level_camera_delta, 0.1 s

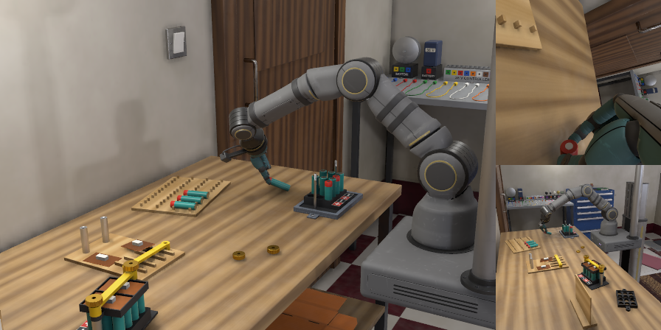R 40 536 1563, 38 93 0, 3 -1 100, 6, tips 13 25 104, 14 51 105, 6 37 55. Base. Camera 573, -1 30 95, 100 3 0

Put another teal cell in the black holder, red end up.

R502486499500500533494t501511497i501489497m500500498 B500500500
